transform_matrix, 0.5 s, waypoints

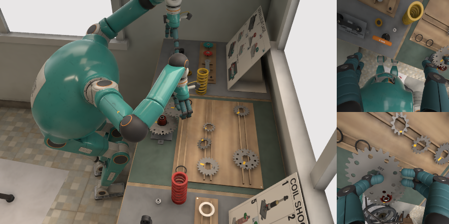R 404 -360 101, 5 -14 -99, 16 -98 15, 34, tips 0 -27 130, 12 24 131, -12 24 131. L 438 -53 251, 0 0 -100, 0 -100 0, 126, tips 0 75 145, 12 -74 147, -12 -74 147. Base. Camera 162 -1197 958, 16 70 -70, 98 -22 0
right matrix: 0.986 0.158 0.048 0.404 0.164 -0.976 -0.141 -0.360 0.025 0.147 -0.989 0.101; gripper: 0.034; thumb: 0.000 -0.027 0.130; index: 0.012 0.024 0.131; middle: -0.012 0.024 0.131
left matrix: 1.000 0.001 0.001 0.438 0.001 -1.000 -0.002 -0.053 0.001 0.002 -1.000 0.251; gripper: 0.126; thumb: 0.000 0.075 0.145; index: 0.012 -0.074 0.147; middle: -0.012 -0.074 0.147
base: 0.000 0.000 0.000

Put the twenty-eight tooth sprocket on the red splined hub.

right matrix: 0.940 0.336 0.057 0.342 0.340 -0.923 -0.177 -0.385 -0.007 0.186 -0.983 0.104; gripper: 0.019; thumb: 0.000 -0.018 0.127; index: 0.012 0.018 0.128; middle: -0.012 0.018 0.128
left matrix: 1.000 0.002 0.000 0.438 0.002 -1.000 -0.001 -0.053 0.000 0.001 -1.000 0.251
base: -0.001 0.000 0.000
